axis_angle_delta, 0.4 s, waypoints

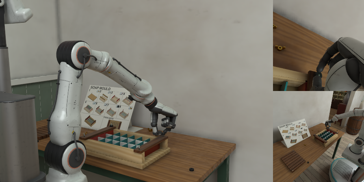R 639 -90 93, 6 -4 -100, 93 -37 7, 4, tips 25 48 155, 27 83 157, 9 64 89, -14 61 79, -31 60 72. Base. Camera -652 -774 558, 83 54 -16, 54 -84 -2

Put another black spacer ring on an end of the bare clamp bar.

position: -0.1 0.0 -0.9; rotation: -0.24 -0.90 -0.36 0.1; gripper: 0.0; thumb: 0.1 0.9 -0.3; index: 0.1 -0.9 -0.5; middle: 0.0 -0.1 0.1; ring: 0.0 0.0 0.0; little: 0.1 0.0 0.0
base: 0.0 0.0 0.0
